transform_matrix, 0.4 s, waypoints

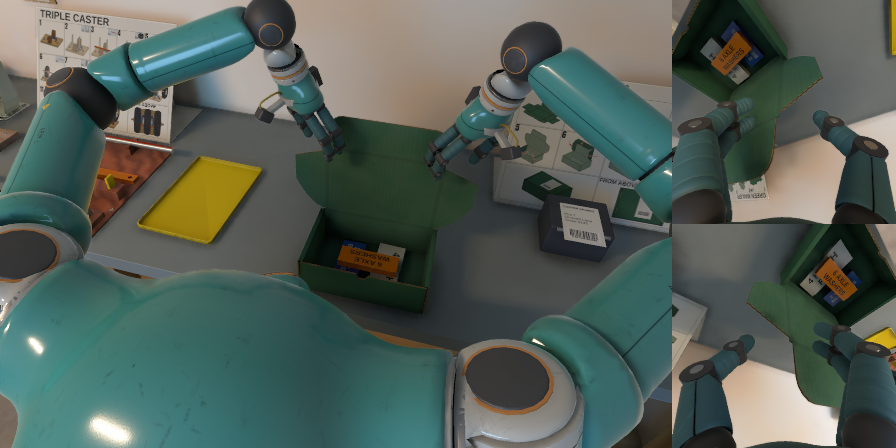R 518 -169 1100, 24 23 -94, -66 75 2, 65, tips 0 -42 146, 12 40 147, -12 40 146. L 513 74 1100, 26 -23 -94, 63 78 -1, 64, tips 0 42 146, 12 -40 147, -12 -40 147. Base. Camera -156 -138 1551, 71 19 -68, 27 -96 2
right matrix: -0.714 -0.659 0.237 0.518 -0.616 0.752 0.234 -0.169 -0.332 0.022 -0.943 1.100; gripper: 0.065; thumb: 0.000 -0.042 0.146; index: 0.012 0.040 0.147; middle: -0.012 0.040 0.146
left matrix: -0.732 0.630 0.259 0.513 0.588 0.777 -0.225 0.074 -0.343 -0.013 -0.939 1.100; gripper: 0.064; thumb: 0.000 0.042 0.146; index: 0.012 -0.040 0.147; middle: -0.012 -0.040 0.147
base: 0.000 0.000 0.000

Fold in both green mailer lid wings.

right matrix: -0.714 -0.659 0.239 0.519 -0.616 0.752 0.235 -0.169 -0.334 0.020 -0.942 1.085; index: 0.012 0.041 0.147; middle: -0.012 0.041 0.146
left matrix: -0.733 0.628 0.262 0.514 0.586 0.778 -0.225 0.074 -0.346 -0.011 -0.938 1.085; gripper: 0.065
